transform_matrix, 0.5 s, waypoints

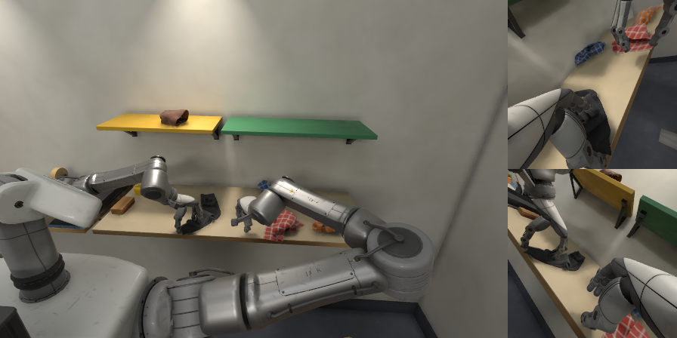R 502 -293 68, 29 11 -95, 89 35 31, 38, tips 14 24 134, 25 78 136, 6 78 135, -11 79 131. L 538 -86 20, -2 1 -100, -84 54 2, 70, tips 12 -8 134, 25 -94 136, 6 -94 136, -12 -94 132. Base. Camera -238 -360 622, 91 4 -42, 5 -100 2
right matrix: -0.365 0.885 0.288 0.502 0.931 0.349 0.107 -0.293 -0.006 0.307 -0.952 0.068; gripper: 0.038; thumb: 0.014 0.024 0.134; index: 0.025 0.078 0.136; middle: 0.006 0.078 0.135; ring: -0.011 0.079 0.131
left matrix: -0.543 -0.839 -0.019 0.538 -0.840 0.543 0.013 -0.086 0.000 0.023 -1.000 0.020; gripper: 0.070; thumb: 0.012 -0.008 0.134; index: 0.025 -0.094 0.136; middle: 0.006 -0.094 0.136; ring: -0.012 -0.094 0.132
base: 0.000 0.000 0.000

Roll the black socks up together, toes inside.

right matrix: -0.353 0.893 0.281 0.503 0.936 0.337 0.104 -0.294 -0.002 0.300 -0.954 0.067; gripper: 0.037; index: 0.025 0.078 0.135; middle: 0.006 0.077 0.135
left matrix: -0.543 -0.839 0.030 0.528 -0.839 0.543 -0.021 -0.079 0.002 -0.037 -0.999 0.016; gripper: 0.069; thumb: 0.011 -0.008 0.134; index: 0.026 -0.093 0.135; middle: 0.006 -0.094 0.135
